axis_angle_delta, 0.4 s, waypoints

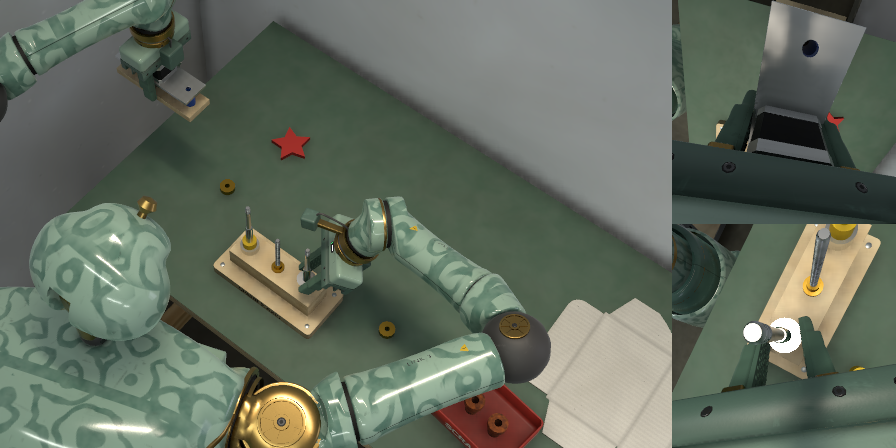R 416 -166 101, -16 51 -85, 95 32 1, 29. L 611 152 235, 0 0 -100, 94 -33 1, 48. Base. Camera -310 -382 1578, 49 12 -86, 31 -95 4

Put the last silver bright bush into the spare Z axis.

right position: 0.0 0.0 -1.7; rotation: -0.93 -0.38 0.02 0.4; gripper: 1.9
left position: 0.1 -0.1 0.2; gripper: 3.8
base: 0.0 0.0 0.0
